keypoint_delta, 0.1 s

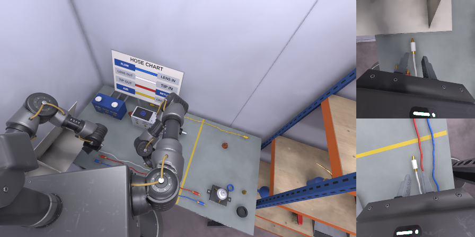R 22 995 257, 36 93 -13, -33 0 -94, 26. L -420 996 412, -36 90 27, 59 -1 81, 33. Base. Camera 1063, 8 84 54, 100 -9 0

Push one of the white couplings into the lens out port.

R504503500500500499500500499 L498501501 B500500500
